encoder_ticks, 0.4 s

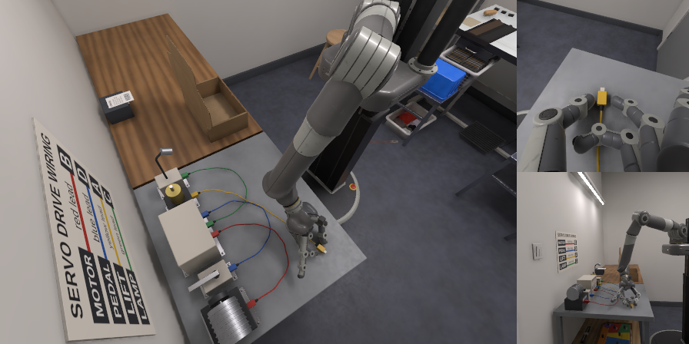R joints -31 70 -15 102 -64 -67 123, 482 340 826, -13 70 -71, 98 19 0, 27, tips 0 -26 176, 30 125 157, 0 24 178, -30 -25 119. Torso joints 911. Camera 800 399 1669, -33 -42 -84, -80 61 1
1691,2847,1876,3204,1317,1283,3447,27,0,-26,176,30,125,157,0,24,178,-30,-25,119,911

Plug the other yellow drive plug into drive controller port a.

1692,2851,1878,3202,1321,1285,3441,27,0,-27,176,30,128,154,0,24,179,-30,-25,119,911
